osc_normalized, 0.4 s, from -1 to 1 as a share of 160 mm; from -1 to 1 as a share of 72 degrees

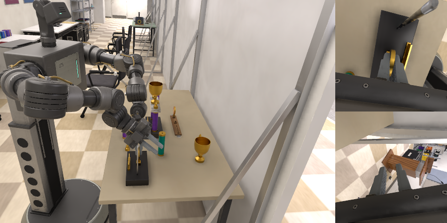R 627 -297 257, 82 -5 -57, 57 24 79, 22. L 519 -149 114, 6 -20 -98, -97 -24 -1, 8. Base. Camera 720 -1021 786, -8 89 -45, 99 12 7

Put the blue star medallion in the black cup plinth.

[0.000, 0.000, 0.000, 0.000, 0.000, 0.000, 0.61, 0.001, -0.002, -0.072, 0.000, 0.000, 0.000, 0.89, 0.000, 0.000, 0.000]
